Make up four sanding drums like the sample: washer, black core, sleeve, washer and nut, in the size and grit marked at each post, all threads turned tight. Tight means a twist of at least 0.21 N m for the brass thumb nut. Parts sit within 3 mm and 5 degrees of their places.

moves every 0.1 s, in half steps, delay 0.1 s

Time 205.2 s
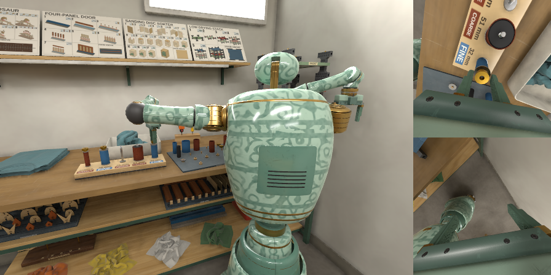C515 R678548508500600501600500492110e615521529 L426582530500600500432501573038e432530457

L501500497501386502500
L502498499500386500500
L499498498502394499485
L500500500502432499500
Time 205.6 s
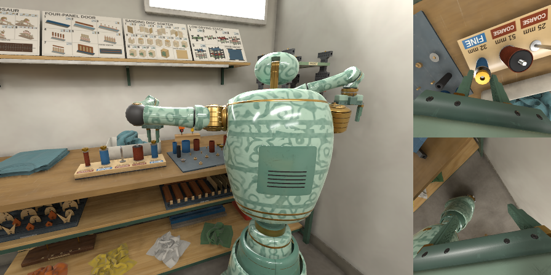C515 R678549508500600501600500492110e615521529 L426582530500600499400500500033e432531457

L501500497500474500500
hold
L501500497499508498500
L501500497499546498490e500502500
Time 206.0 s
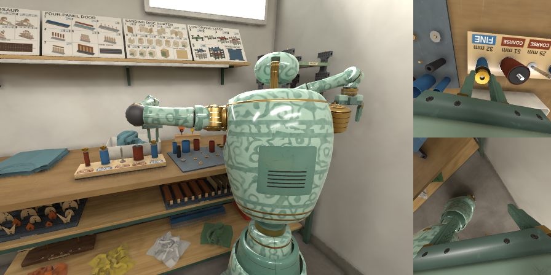C515 R678549508500600501600500492110e615521529 L426582530500600500402500480030e432531457

L501500497500588500500
L501500497500610500500
L499500498498614501500e500498500
L499500498498616501500
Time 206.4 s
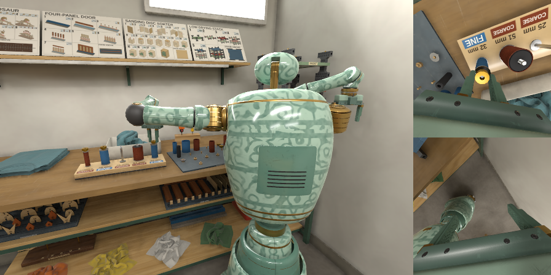C515 R678548508500600501600500492110e615521529 L426582530500600500408500540030e432530457

L500500500500616500500
L499500498500614500500
L499500498500614500500
L500500500498614501500e500498500
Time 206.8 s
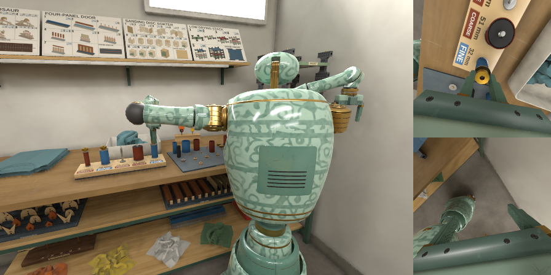C515 R678549508500600501600500492110e615521529 L426582530500600500468500595030e432528457

L500500500498612501500
L500500500500614500500
L500500500500614500500
L500498500500614500500
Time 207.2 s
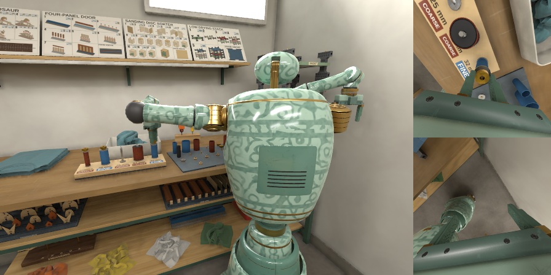C515 R678549508500600501600500492110e615521529 L426582530500600500548500588030e432527457

L500498500500614500500e501496502
L500498500500614500500
L500498500500614500500
L501498502500614500500e501496502
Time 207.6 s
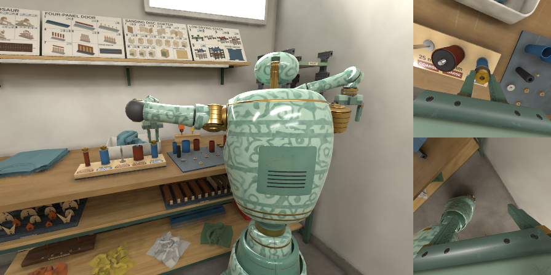C515 R678548508501600501600500492110e614521529 L426582529500600500597500525030e432526457

L501498502500614500500
L501498502500612500500
L501498502500614500500
L501498502500614500500e500496500
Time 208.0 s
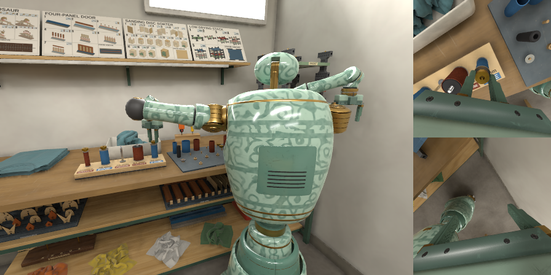C515 R678548508501600501600500492110e615521529 L426582529500600500584500446030e432524457

L501498502500614500500
L501498502499614498500
L503498501499614498500
L503498501500612500500e501496502
